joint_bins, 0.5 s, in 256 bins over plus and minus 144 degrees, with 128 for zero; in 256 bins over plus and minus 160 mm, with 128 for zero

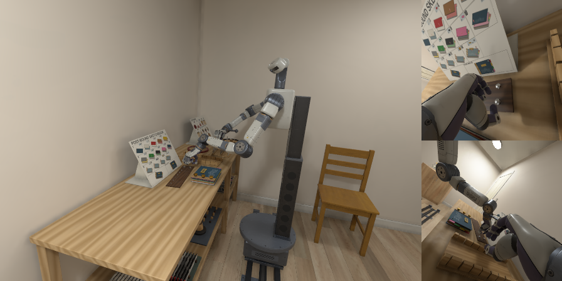R joints 61 48 -99 95 4 27 53, 480 -38 161, 12 64 -76, 13 75 65, 14, tips 15 32 124, 24 62 125, 7 61 125, -10 40 66, -21 39 59. L joints 24 21 -31 81 -3 -75 64, 602 259 31, 0 0 -100, -82 -58 0, 14, tips 17 -26 106, 17 -68 107, 6 -43 74, -10 -40 66, -21 -39 59. Torso joints 798. Base. Camera 41 1583 590, 29 -93 -25, -95 -31 5

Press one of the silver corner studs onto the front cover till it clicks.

128 128 128 128 128 128 128 38 128 128 128 128 128 128 128 128 128 128 128 128 128 128 128 128 127 128 125 127 131 129 38 128 128 128 128 128 128 128 128 128 128 128 128 128 128 128 128 128 128 128
